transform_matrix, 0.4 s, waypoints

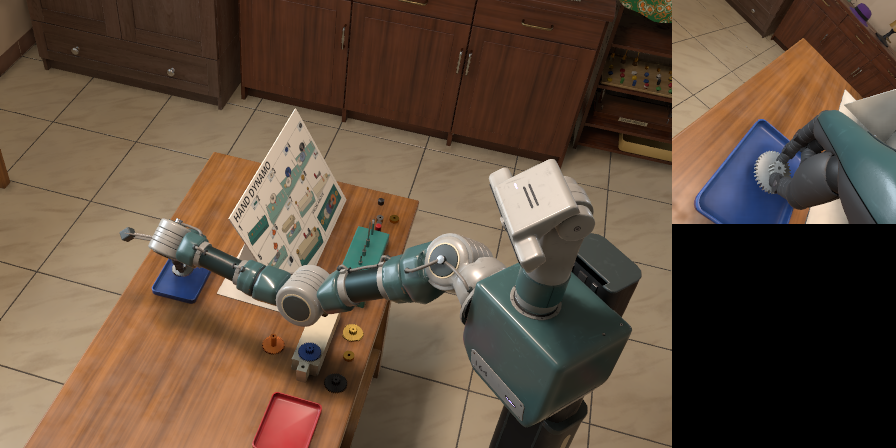R 358 -745 53, 1 -1 -100, -65 -76 1, 2, tips 15 35 124, 16 60 125, 7 45 64, -10 42 57, -22 41 52. Base. Camera 806 500 1481, -41 -58 -70, -85 53 6
matrix: 0.762 -0.647 0.007 0.358 -0.647 -0.762 -0.013 -0.745 0.013 0.006 -1.000 0.053; gripper: 0.002; thumb: 0.015 0.035 0.124; index: 0.016 0.060 0.125; middle: 0.007 0.045 0.064; ring: -0.010 0.042 0.057; little: -0.022 0.041 0.052
base: 0.000 0.000 0.000

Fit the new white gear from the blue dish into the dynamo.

matrix: 0.774 -0.633 0.005 0.355 -0.633 -0.774 -0.011 -0.749 0.010 0.005 -1.000 0.141; gripper: 0.000; thumb: 0.015 0.042 0.122; index: 0.017 0.053 0.123; middle: 0.007 0.045 0.063
